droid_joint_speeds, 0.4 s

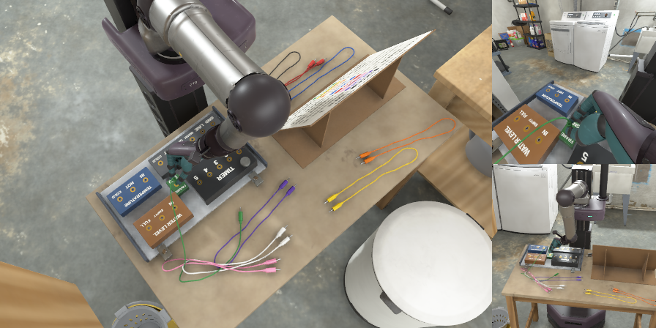R joints 6 77 0 125 100 -42 79, 198 -178 65, 16 -56 -81, -96 -28 0, 2, tips 14 32 125, 17 53 126, 6 44 65, -10 42 58, -22 41 53. Torso joints 867. Base. Camera 677 -249 1149, -33 21 -92, 63 77 -5

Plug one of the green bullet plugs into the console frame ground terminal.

[0.02, 0.01, -0.09, 0.10, -0.41, 0.26, 0.34, 1.00, 0.000, 0.000, 0.000, 0.000, 0.000, 0.000, 0.000, 0.000, 0.000, 0.000, 0.000, 0.000, 0.000, 0.000, 0.000, 0.000, 0.000, 0.000, 0.000]
